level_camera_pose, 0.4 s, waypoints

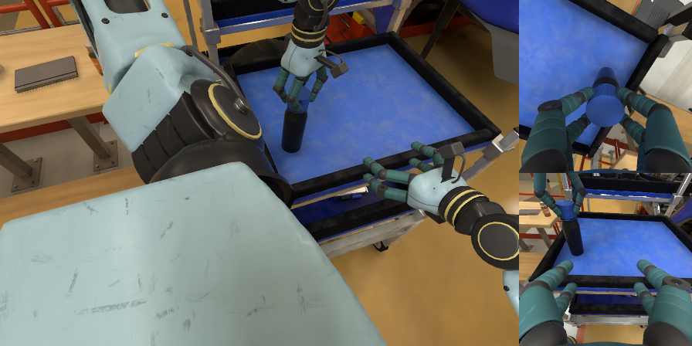R 256 426 299, -26 45 85, 95 -5 32, 85, tips 19 -51 131, 19 50 131, -19 50 131, -19 -50 131. L 85 409 463, 0 100 1, -74 1 -67, 28, tips 19 22 130, 19 -22 131, -19 -21 131, -19 21 131. Camera 1523, 0 84 54, 100 0 0
R564606325474545585595495532085t500500500i500500500m500500500r500500500 L521602366500600501426501433028t500500500i500500500m500500500r500500500

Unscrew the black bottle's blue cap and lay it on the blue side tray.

R564606325474545585595495532086t500500501 L522600366499600500426500432013t499478490i500535483m500534483r500467483
